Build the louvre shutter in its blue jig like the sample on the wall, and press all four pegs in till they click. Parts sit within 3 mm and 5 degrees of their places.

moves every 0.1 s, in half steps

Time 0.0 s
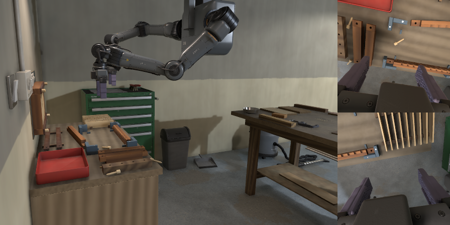C511 R404539688500600500459500591094e451442736 L419542560500600500459500591094e507509566

hold
R510506497 L502510501500504503500
R526518492 L503528502501512506500
R551532486500500503500 L506552505500520510500
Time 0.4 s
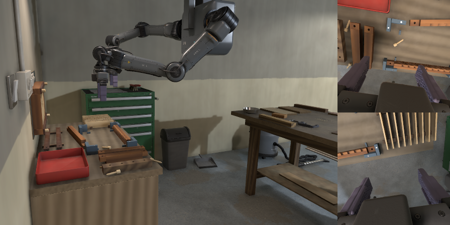C511 R406541687500600500459500591094e451443737 L419545560498600500463499593094e509510567

R570544481 L506568505501528516460
R580550478500498503500 L508580506501532518460
R582552475499498504500 L507582508500532520460
R584552476499498504500e509534512 L508580509498532519462e529522505
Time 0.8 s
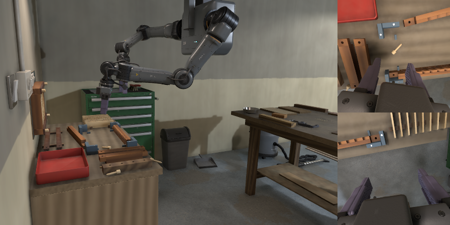C511 R425553682496600500458498591094e453447740 L421564562484599503489496599044e518518569

R584552476 L508580509499532517500e541528506
R582554475498498503500 L507580508501532518500e543530510
R583552478499498504500 L509582512501534518500e538524504
R582550475 L508580509500534520500
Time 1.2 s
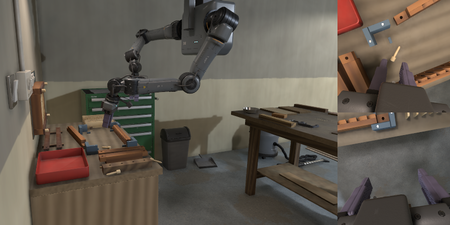C511 R444565676494600500457497590094e453454739 L423582564472596509516496599027e527524570

R581552474498500503500e490542480 L508580506500532520500
R582552475499498504500e489550479 L508574509501530518500
R583552478 L508568509501528516500
R575548477500498503500e492556471 L505552504500522513500
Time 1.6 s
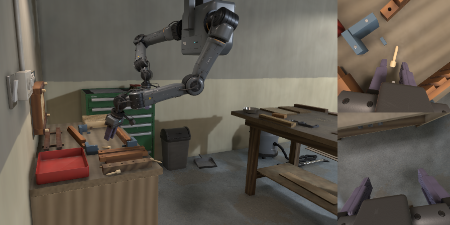C511 R462577671491600500456496590094e449465733 L424598566462591516538499593027e531526567

R566542480499500504500e497554475 L503534502501514508500
R554532486 L503518502500508503500
R534522491
R516512495
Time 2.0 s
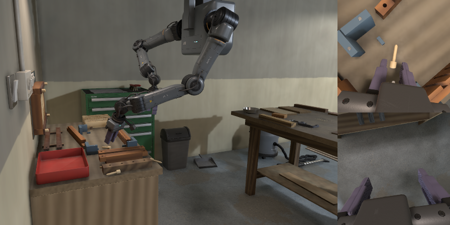C511 R472583668489599500457496590094e449474727 L425602566461590518543500590027e531526566

hold
hold
hold
L499504502
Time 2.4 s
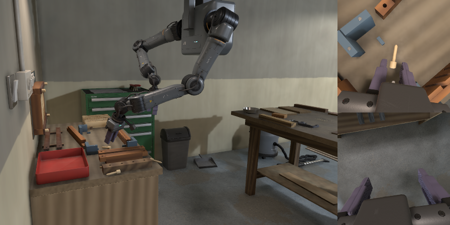C511 R473583668490599499457496590094e449475727 L425602566461590518542500591027e531526566

L495520504500500503500
L491536505
L492538504
L492530504
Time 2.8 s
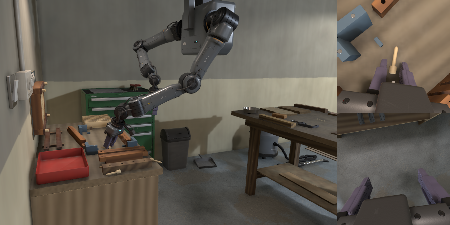C511 R473583668490599499457496590094e449475727 L423609567460590519543500590027e527524565

L497518500
R501500498 L500504500
hold
L500500500498500499472
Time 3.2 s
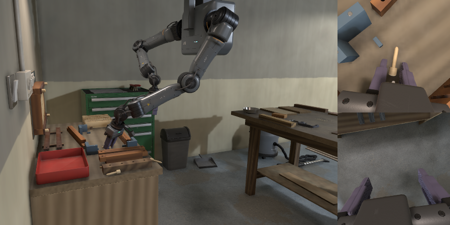C511 R473583668490599499457496590094e449475727 L423610567460590518542500591027e526523565

hold
L500500500
hold
hold
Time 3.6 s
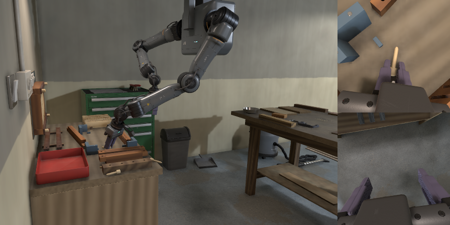C511 R473583668490599499457496590094e449475727 L423610567460590518543501590015e525523565

hold
L500496500
L500476500
L500452500500502500500
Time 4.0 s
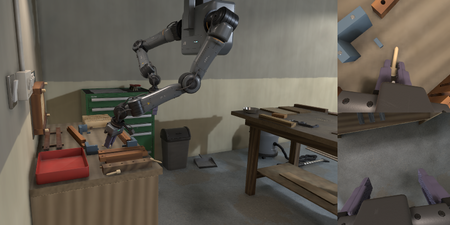C511 R473583668490599499457496590094e449475727 L423607567460590518543501590014e527523565

L503426492497504498500
L509410482492508494500
L516430469483514489500
L520464460475518486500
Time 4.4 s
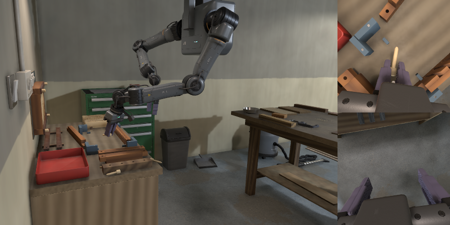C511 R473583668490599499457496590094e449475727 L426591562467594512550507586014e531526564

L524486455472520484500
L525496454472520484500
L524502453472520484500
L523502454472520484500
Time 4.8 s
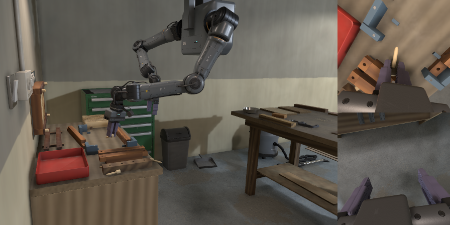C511 R473583668490599499457496590094e449475727 L431590553478597497562516576014e531524556

L523500454472520484500
L524500453472520484500
L524500453472520484500
L523498454472520484500
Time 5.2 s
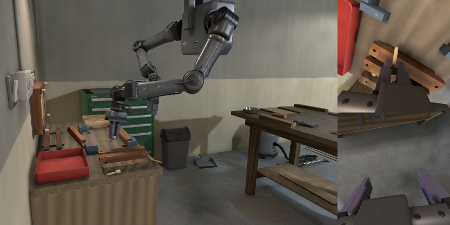C511 R473583668490599499457496590094e449475727 L436590541489597476577523559014e529522548

L523498454472520484500
L521498453472520484500
L521498453474520485500
L523498454474520485500
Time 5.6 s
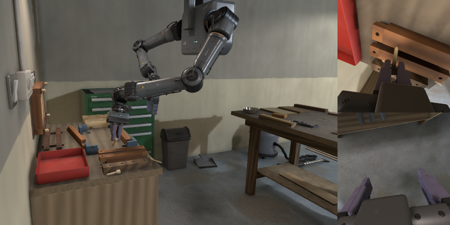C511 R473583668490599499457496590094e449475727 L441590531495590458588524541014e528518541

L523498454472520484500
L521496453472520484500
L519494452473520486500
L520496455473520486500
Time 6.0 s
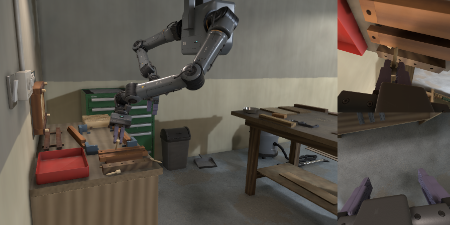C511 R473583668490599499457496590094e449475727 L446589520497579439596520521014e528514534

L521496456472520484500
L520496455472520484500
L517496455472520484500
R500500500 L518498456474520485500
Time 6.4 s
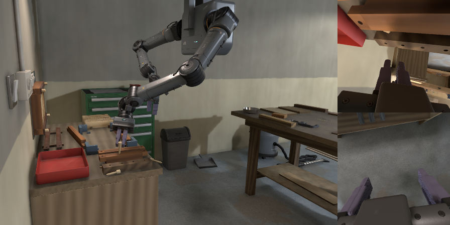C511 R473583668490599499457496590094e449475727 L450588511496567426599511505014e527510528

L516508462475518486500
L514520465477516487500
L508522476485512491500
L507522485492506494500
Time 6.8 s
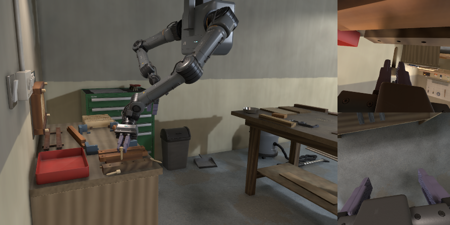C511 R473583668490599499457496590094e449475727 L453592504492554416600501491014e523507527

L503514492497504498500
hold
L500500500500500500500
hold
hold
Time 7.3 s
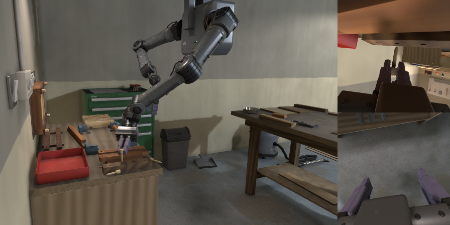C511 R473583668490599499457496590094e449475727 L453593503491553416599500490014e523507528

L499506502
L499512502499500502500
L499516502
L500516500
